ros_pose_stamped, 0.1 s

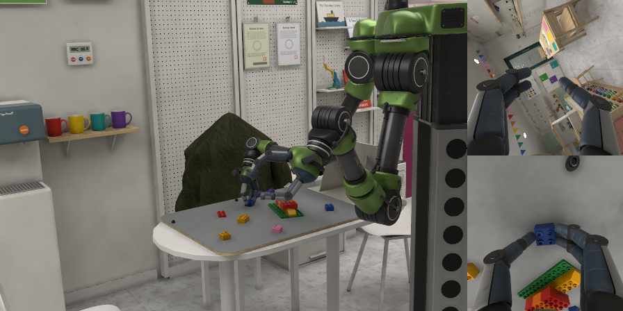R 524 -482 767, 0 0 -100, -50 -87 0, 29, tips 0 -23 145, 12 23 146, -12 23 146. L 491 550 1113, 91 28 -29, -39 38 -84, 43, tips 0 30 145, 12 -29 146, -12 -29 146. Base. Camera 512 1730 1422, 3 -98 -20, -100 -2 -4
right_pose: {position: {x: 0.5242, y: -0.4825, z: 0.7669}, orientation: {x: 0.966, y: -0.258, z: 0.001, w: 0.002}}
right_gripper: {position: 0.0293}
right_thumb: {thumb_x: 0.0000, thumb_y: -0.0235, thumb_z: 0.1452}
right_index: {index_x: 0.0115, index_y: 0.0228, index_z: 0.1461}
right_middle: {middle_x: -0.0115, middle_y: 0.0230, middle_z: 0.1460}
left_pose: {position: {x: 0.4906, y: 0.5496, z: 1.1128}, orientation: {x: -0.509, y: 0.623, z: -0.224, w: 0.551}}
left_gripper: {position: 0.0428}
left_thumb: {thumb_x: 0.0000, thumb_y: 0.0305, thumb_z: 0.1453}
left_index: {index_x: 0.0115, index_y: -0.0294, index_z: 0.1463}
left_middle: {middle_x: -0.0115, middle_y: -0.0294, middle_z: 0.1463}
base: {forward: 0.0000, left: 0.0000, turn_left: 0.000}

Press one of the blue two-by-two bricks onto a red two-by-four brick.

right_pose: {position: {x: 0.5231, y: -0.4822, z: 0.7700}, orientation: {x: 0.966, y: -0.260, z: 0.000, w: 0.002}}
right_gripper: {position: 0.0113}
right_thumb: {thumb_x: 0.0000, thumb_y: -0.0072, thumb_z: 0.1384}
right_index: {index_x: 0.0115, index_y: 0.0088, index_z: 0.1421}
right_middle: {middle_x: -0.0115, middle_y: 0.0086, middle_z: 0.1421}
left_pose: {position: {x: 0.4905, y: 0.5495, z: 1.1129}, orientation: {x: -0.509, y: 0.623, z: -0.224, w: 0.550}}
left_gripper: {position: 0.0431}
left_thumb: {thumb_x: 0.0000, thumb_y: 0.0302, thumb_z: 0.1455}
left_index: {index_x: 0.0115, index_y: -0.0297, index_z: 0.1463}
left_middle: {middle_x: -0.0115, middle_y: -0.0297, middle_z: 0.1463}
